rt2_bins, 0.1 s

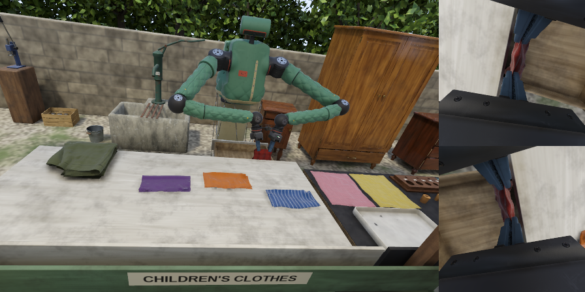R 580 58 856, 25 23 -94, 97 0 26, 3. L 582 137 856, 25 -22 -94, -97 0 -26, 3. Base. Camera 1838 -406 1565, -86 14 -48, 9 99 12

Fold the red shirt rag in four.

0 128 128 136 128 130 128 243 128 128 136 128 130 128 255 128 128 128
